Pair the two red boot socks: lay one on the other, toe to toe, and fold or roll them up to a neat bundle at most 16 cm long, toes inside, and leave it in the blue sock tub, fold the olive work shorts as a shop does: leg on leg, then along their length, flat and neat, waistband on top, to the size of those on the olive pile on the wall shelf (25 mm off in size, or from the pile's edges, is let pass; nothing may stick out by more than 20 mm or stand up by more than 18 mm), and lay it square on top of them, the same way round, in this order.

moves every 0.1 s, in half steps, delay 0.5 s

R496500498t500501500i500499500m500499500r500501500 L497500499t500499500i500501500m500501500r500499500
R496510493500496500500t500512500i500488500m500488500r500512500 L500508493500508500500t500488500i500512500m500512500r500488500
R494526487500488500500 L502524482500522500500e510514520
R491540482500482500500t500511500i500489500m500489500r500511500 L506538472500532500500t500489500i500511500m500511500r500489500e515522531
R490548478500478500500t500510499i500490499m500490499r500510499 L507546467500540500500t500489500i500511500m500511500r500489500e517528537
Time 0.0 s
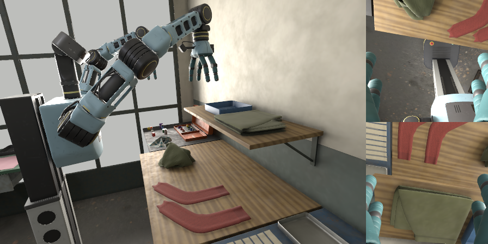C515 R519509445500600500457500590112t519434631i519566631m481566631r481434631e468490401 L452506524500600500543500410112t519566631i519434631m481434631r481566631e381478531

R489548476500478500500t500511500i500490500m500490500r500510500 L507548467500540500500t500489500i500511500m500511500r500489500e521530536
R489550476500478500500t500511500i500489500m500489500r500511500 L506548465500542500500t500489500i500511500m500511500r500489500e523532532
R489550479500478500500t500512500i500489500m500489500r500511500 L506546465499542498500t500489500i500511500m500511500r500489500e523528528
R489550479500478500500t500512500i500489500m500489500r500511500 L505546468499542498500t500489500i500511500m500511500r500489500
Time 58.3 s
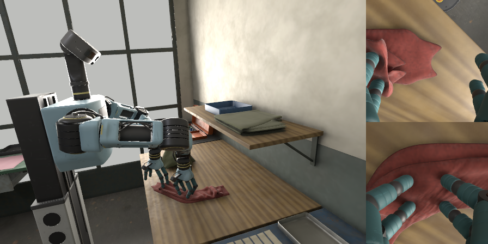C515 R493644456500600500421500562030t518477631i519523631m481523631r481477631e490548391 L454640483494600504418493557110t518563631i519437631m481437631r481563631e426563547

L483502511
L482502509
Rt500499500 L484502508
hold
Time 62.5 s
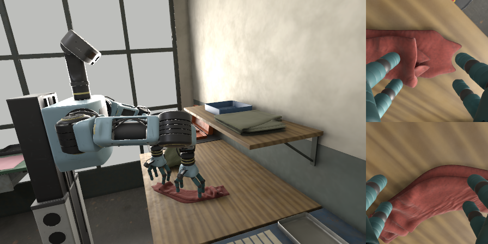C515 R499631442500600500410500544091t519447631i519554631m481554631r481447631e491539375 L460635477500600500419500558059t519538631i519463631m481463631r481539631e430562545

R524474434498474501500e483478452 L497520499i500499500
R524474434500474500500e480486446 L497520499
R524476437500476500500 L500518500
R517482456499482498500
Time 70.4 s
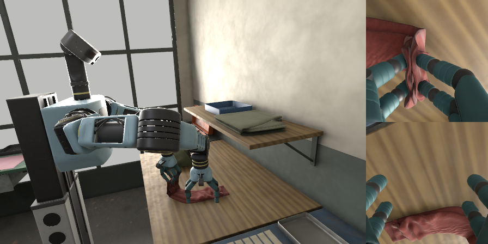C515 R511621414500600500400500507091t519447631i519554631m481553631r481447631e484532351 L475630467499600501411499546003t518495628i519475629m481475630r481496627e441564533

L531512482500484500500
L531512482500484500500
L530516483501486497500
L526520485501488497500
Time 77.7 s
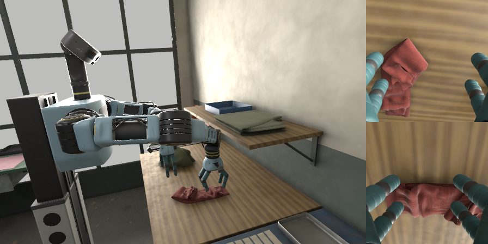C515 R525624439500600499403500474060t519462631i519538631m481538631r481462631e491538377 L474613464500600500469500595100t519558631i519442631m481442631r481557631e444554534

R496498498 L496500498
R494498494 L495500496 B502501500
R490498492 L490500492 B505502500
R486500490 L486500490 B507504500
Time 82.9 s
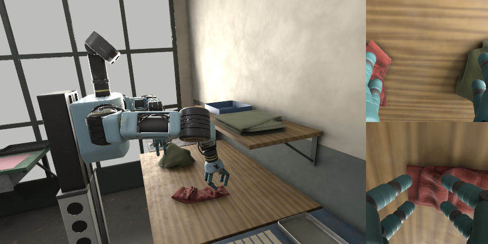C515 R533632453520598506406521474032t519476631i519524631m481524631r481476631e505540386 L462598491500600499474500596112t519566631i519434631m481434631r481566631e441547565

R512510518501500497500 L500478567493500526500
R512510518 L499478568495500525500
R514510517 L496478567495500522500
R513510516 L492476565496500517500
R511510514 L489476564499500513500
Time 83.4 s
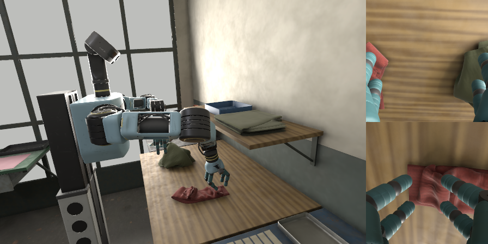C515 R533633454520598505406521474032t519476631i519524631m481524631r481476631e505540387 L462597495494600498474500596112t519566631i519434631m481434631r481566631e439546566

R509510511498500504500 L486474564499500510500
R506512506498500508500 L486474564499500510500
R504514502496500512500 L485474562499500510500
R502514499497500514500 L487474561499500510500
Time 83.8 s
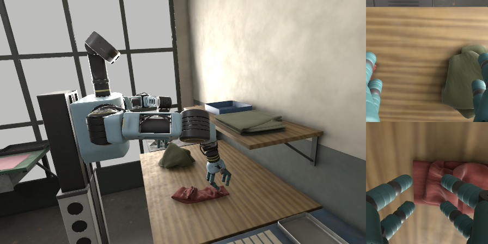C515 R536635457521598506406522474032t519476631i519524631m481524631r481476631e505542390 L462594506480598494474500596112t519566631i519434631m481434631r481566631e430544571

R500512500495500515500 L487474561499500510500
R500512500497500514500 L488474563498500508500
R501512502497500514500 L486474564498500508500
R500516500497500514500 L486474564498500508500
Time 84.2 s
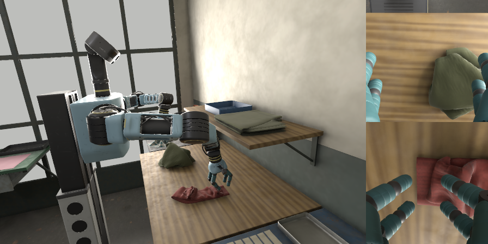C515 R537637459518598505405519474032t519476631i519524631m481524631r481476631e505544393 L460589517475596493473500596112t519566631i519434631m481434631r481566631e420542574

R499516498495500515500 L485474562499500510500
R501514497497500514500 L488474558499500510500
R499510498 L491480541
R501504497499500506500
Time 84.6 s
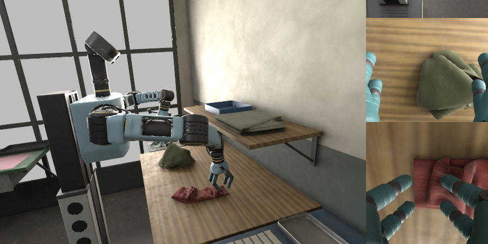C515 R538639459510599502404510473032t519476631i519524631m481524631r481476631e505547396 L458585527470595491474500596112t519566631i519434631m481434631r481566631e413540575

L496496505501500502500
hold
hold
hold
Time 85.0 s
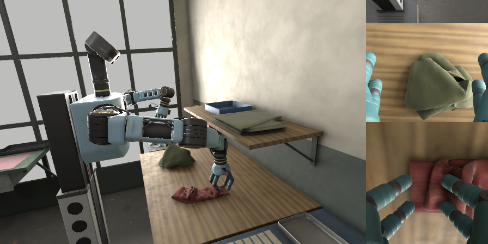C515 R538642459502600500404502473032t519476631i519524631m481524631r481476631e504551399 L456581538465593490473500596112t519566631i519434631m481434631r481566631e407539575

hold
hold
L500498496
hold
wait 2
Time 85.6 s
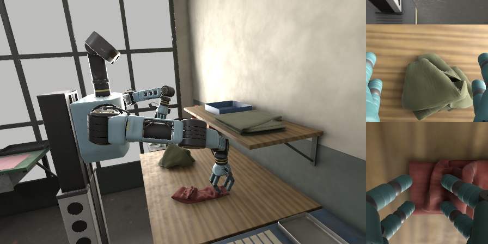C515 R538642459500600500404500473032t519476631i519524631m481524631r481476631e504552400 L455580540464593490473500596112t519566631i519434631m481434631r481566631e406539575

R498500497
R498506497
R498512497
R499514498
R499510498
R499508498
R499506498502500499500i500501501m500500501
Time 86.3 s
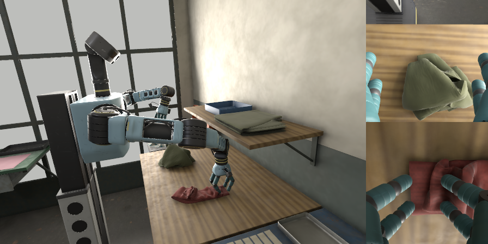C515 R538642459500600500404500473032t519476631i519524631m481524631r481476631e504552400 L455580540464593490473500596112t519566631i519434631m481434631r481566631e406539575

Rm500500501
Ri500502501
hold
R499504498i500502501
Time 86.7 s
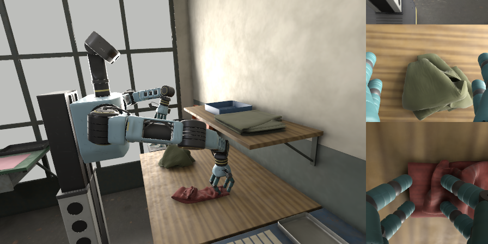C515 R538644459500600500404500473031t519476631i519523630m481524631r481476631e504553401 L455580539464593490473500596112t519566631i519434631m481434631r481566631e406539575

hold
hold
Rt500505500i500497501m500495500r500506500
R498504497i500496501
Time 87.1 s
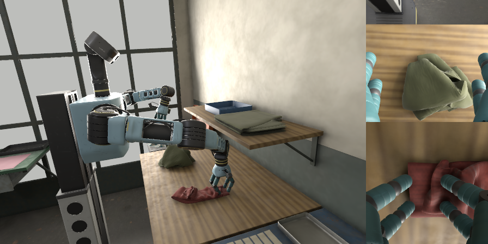C515 R538644459500600500404500473032t519476631i519524631m481524631r481476631e503553401 L455580539464593490473500596112t519566631i519434631m481434631r481566631e406539575

R496504498i500496500
Rt500505500i500495500m500495500r500506500
R498506497t500505500i500495500m500495500r500506500
R498504497i500495500m500495500
R497504495t500505500i500495500m500495500r500506500
Rt500505500i500496500m500495500r500506500
R498504497i500496500m500495500r500506500
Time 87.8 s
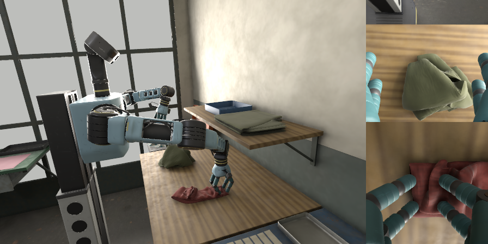C515 R537644459500600500404500473024t519480631i519521631m481521631r481482631e504553401 L455580540464593490473500596112t519566631i519434631m481434631r481566631e406539575

R496504498t500505500i500496500m500495500r500506499
Rt500505500m500495500r500506500
R496504498t500505500i500496501m500495500r500506500
Rt500505500i500501501m500500499
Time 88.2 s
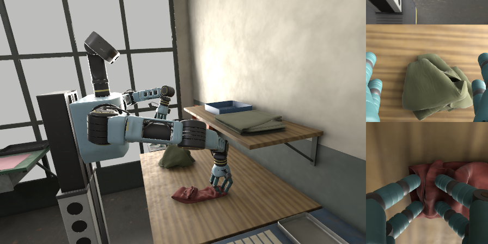C515 R537644459500600500404500473014t519486631i519516631m481517631r481488631e504552400 L455580540464593490473500596112t519566631i519434631m481434631r481566631e406539575

R496506498t500505500m500500499r500507499
R495506496t500505500i500502500
R495504496i500499500r500504499
Rt500508495i500486495m500486495r500515492
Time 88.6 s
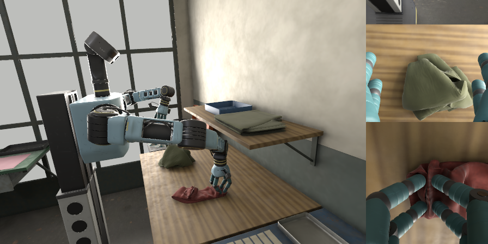C515 R536644459500600500404500473005t519492631i519513631m481513631r481493632e504552400 L455580539464593490473500596112t519566631i519434631m481434631r481566631e406539575

Rt500516490i500474487m500474487r500526483
Rt500522485i500466479m500466480r500533475
Rt500522486i500467480r500533476
hold
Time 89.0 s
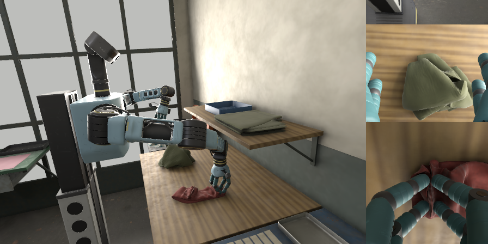C515 R536644459500600500404500473001t519496632i519513631m481515631r481496632e504552400 L455580540464593490473500596112t519566631i519434631m481434631r481566631e406539575

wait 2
R494490494503500491500
R488482493504500481500
R485474491505500475500
R480468491507500474500
R480466491507500478500
R480466494507500481500
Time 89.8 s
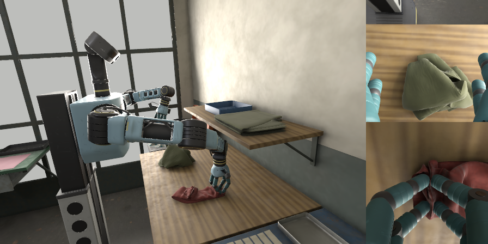C515 R536644459500600500404501473000t519496631i519511631m481513631r481497632e504552399 L455580540464593490473500596112t519566631i519434631m481434631r481566631e406539575

R480466494505500482500
R480466494504500483500
R480466494504500483500
R481468493505500485500
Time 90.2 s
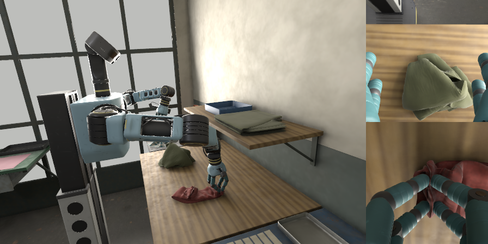C515 R534640458514599503405514474000t519496631i519511631m481513631r481497632e505547394 L455580539464593490473500596112t519566631i519434631m481434631r481566631e406539575

R485478495504500488500
R492488495
hold
hold
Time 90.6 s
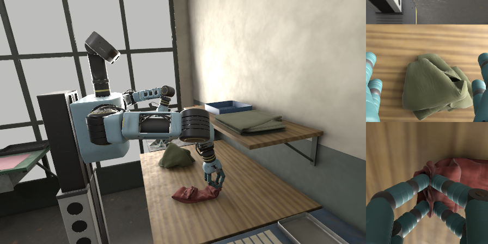C515 R531634457524597506407525474000t519496631i519511631m481513631r481497632e505542390 L455580540464593490473500596112t519566631i519434631m481434631r481566631e406539575

hold
R489488498502500499500
R478478495502502496500
R470470494503504493500
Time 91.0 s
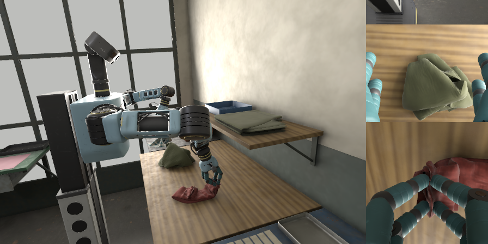C515 R529630457530595508408531475000t519496631i519511631m481513631r481497632e505539387 L455580539464593490473500596112t519566631i519434631m481434631r481566631e406539575

R466468491503506493500e498478489
R467468493503506493500
R467468493503504493500
R464470492501506494500
R462474493498510494500
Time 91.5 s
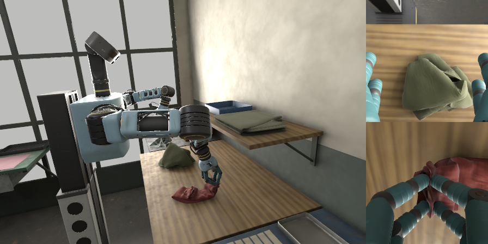C515 R528629457531595509409532475000t519496631i519511631m481513631r481497632e505538386 L455580540464593490473500596112t519566631i519434631m481434631r481566631e406539575

R460478493495514492500
R458482494492516491500
R456486495489516490500
R455486496489518490500
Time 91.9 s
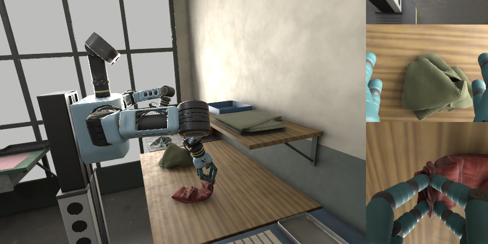C515 R523624456535593509409536478000t519496631i519511631m481513631r481497632e505534384 L455580540464593490473500596112t519566631i519434631m481434631r481566631e406539575

R455488496489518490500
R455488496490518492500
R455496496495516492500
R456506498499516491500
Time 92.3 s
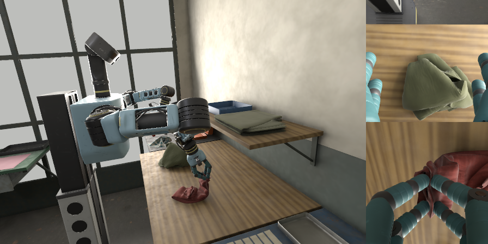C515 R517620455539592505410539484000t519496631i519511631m481513631r481497632e505533385 L455580539464593490473500596112t519566631i519434631m481434631r481566631e406539575

R457514499502514489500e501512538
R457518499505514490500
R458518501507512488500
R455520501507512488500
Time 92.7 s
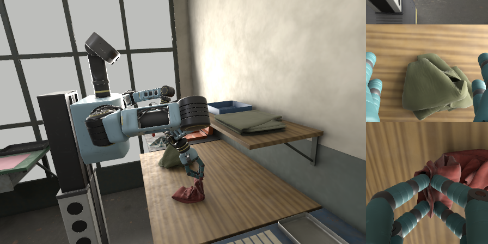C515 R510618454544590496410543490000t519495631i519511631m481513631r481497632e505533392 L455580540464593490473500596112t519566631i519434631m481434631r481566631e406539575

R458522501505512490500
R461524502506510491500
R463528502505510492500
R466530503505508492500
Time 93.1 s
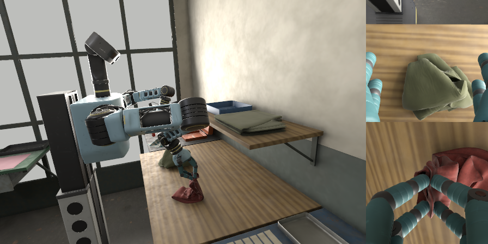C515 R503619454548587492412548498000t519495631i519511631m481513631r481497632e505535398 L455580539464593490473500596112t519566631i519434631m481434631r481566631e406539575

R468532502505508492500
R469534503503506493500
R472536501502504496500
R477536501
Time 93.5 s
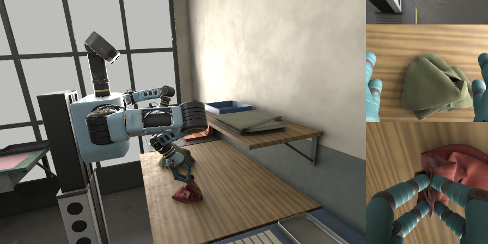C515 R496623455553584491416553505000t519495631i519511631m481513631r481497632e505539404 L455580540464593490473500596112t519566631i519434631m481434631r481566631e406539575

R484526498
hold
hold
R499500498
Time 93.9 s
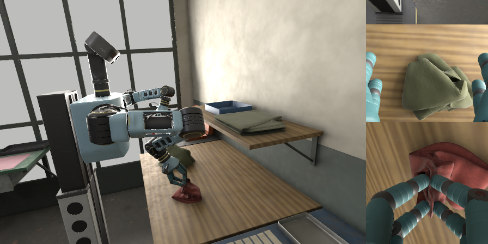C515 R491628455556582490418557510000t519495631i519511631m481513631r481497632e503545410 L455580540464593490473500596112t519566631i519434631m481434631r481566631e406539575

hold
hold
hold
hold
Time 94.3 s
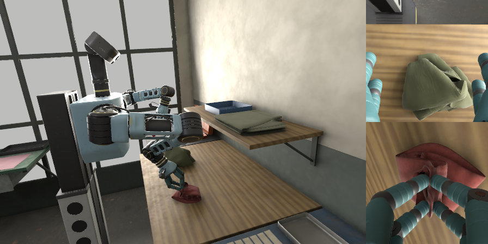C515 R488633456556582490419557511000t519496631i519511631m481513631r481497632e502549412 L455580540464593490473500596112t519566631i519434631m481434631r481566631e406539575

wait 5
R490500499
R484500501
R478500502
R478500502
R477502501
R477506501
R478508502
R479508501
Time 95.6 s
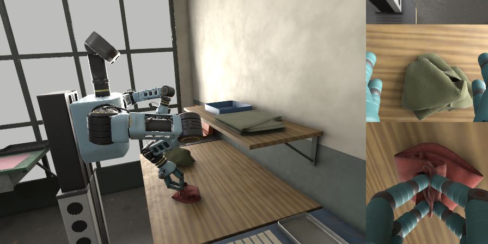C515 R487633456556582490419557511000t519495631i519511631m481513631r481497632e501550413 L455580539464593490473500596112t519566631i519434631m481434631r481566631e406539575

R486506500
hold
hold
R499500498
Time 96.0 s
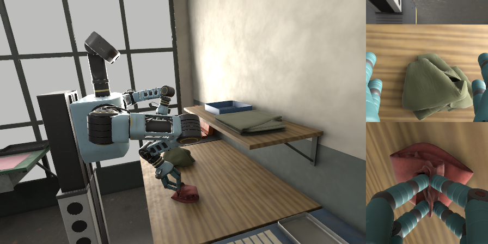C515 R484633456556582490419557511000t519495631i519511631m481513631r481497632e500552415 L455580540464593490473500596112t519566631i519434631m481434631r481566631e406539575

hold
hold
Rt500521487i500469481m500468481r500532477
Rt500511493i500480489m500479489r500519487
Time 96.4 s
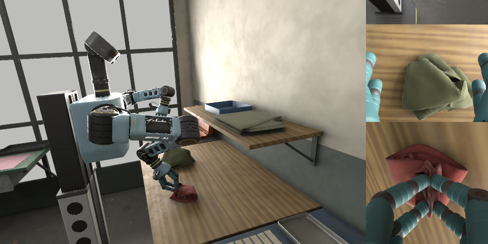C515 R481635457556582490419557511000t519495631i519511631m481513631r481497632e499553417 L455580540464593490473500596112t519566631i519434631m481434631r481566631e406539575

Rt500492499i500500498m500499498r500495497
Rt500481500i500514500m500512500r500479499
Rt500478500i500517501m500515501r500476499
Rm500515502r500479501
Rt500493500i500508501m500507501r500490500
Rr500497500
hold
Rr500501500
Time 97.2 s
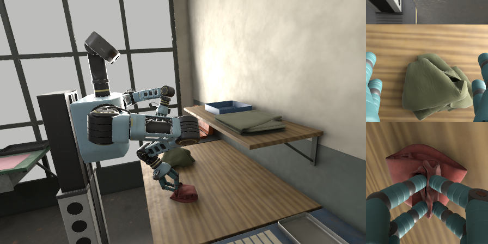C515 R481635457556582490419557511006t519489630i519511629m481513630r481492630e499553417 L455580540464593490473500596112t519566631i519434631m481434631r481566631e406539575

hold
hold
hold
hold
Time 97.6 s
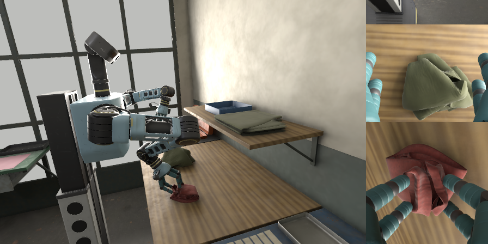C515 R481635457556582490419557511037t519473631i519526631m481526631r481474631e499553417 L455580540464593490473500596112t519566631i519434631m481434631r481566631e406539575

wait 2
R490482499t500493500i500507500m500507500r500492500e500488507
R481466500t500481500i500519500m500519500r500480500
R473452503t500470500i500531500m500531500r500469500
R474450500501500502500t500467500i500531501m500531501r500469501
R485454488501500509500i500522500m500522500
R500462471503500519500i500515499m500515499r500485499
R513468458504500528500
R521470451506502532500
R522470450506502534500
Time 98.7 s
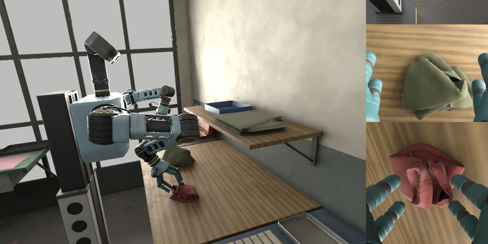C515 R479631457556582491419557511067t519457632i519541632m481540632r481459632e499551418 L455580540464593490473500596112t519566631i519434631m481434631r481566631e406539575

R524472449507502536500
R524472449507500536500
R524472449507500536500
R524472449506500534500
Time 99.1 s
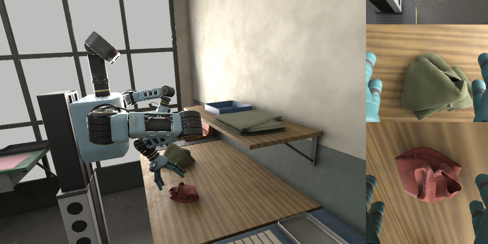C515 R478624454549587492414550512112t519434631i519564632m481564632r481436632e503547411 L455580540464593490473500596112t519566631i519434631m481434631r481566631e406539575

R524472449506500534500
R522474450506500534500e466476393
R522474453506502534500
R516482466505502526500
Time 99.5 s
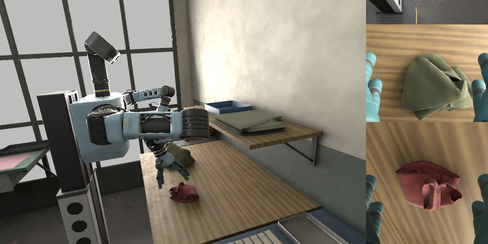C515 R481619446530595495406531514112t519434631i519566631m481566631r481434631e505541390 L455580540464593490473500596112t519566631i519434631m481434631r481566631e406539575

hold
hold
hold
hold
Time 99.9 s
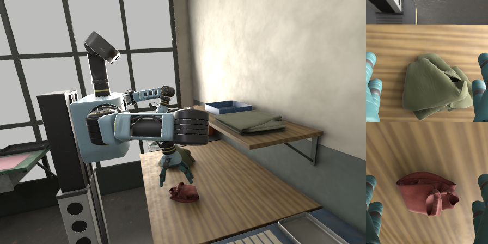C515 R485615438511599498402511514112t519434631i519566631m481566631r481434631e502537370 L455580539464593490473500596112t519566631i519434631m481434631r481566631e406539575

hold
R493508519499504498500
R488516541499508498500
R483524561500510500500
